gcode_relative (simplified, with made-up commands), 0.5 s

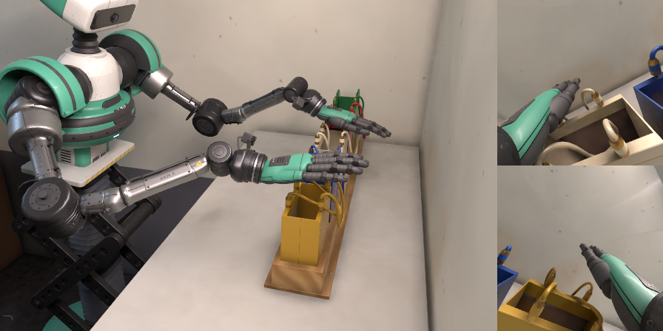R 712 -231 197, 69 12 -71, 72 -6 69, 29, tips 55 104 74, 27 144 96, 4 153 102, -18 145 97, -40 123 85. L 725 146 140, 32 -11 -94, -95 -6 -32, 29, tips 55 -104 74, 27 -143 97, 4 -153 102, -17 -145 97, -40 -123 85. Base. Camera 798 -1056 641, -26 87 -42, 96 28 -1

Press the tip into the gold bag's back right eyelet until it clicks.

T1 G91 G1 X0.0 Y0.0 Z0.0 A0.0 B0.0 C0.0 S29.2
T2 G91 G1 X4.8 Y-0.4 Z-28.6 A0.0 B0.2 C0.0 S29.7
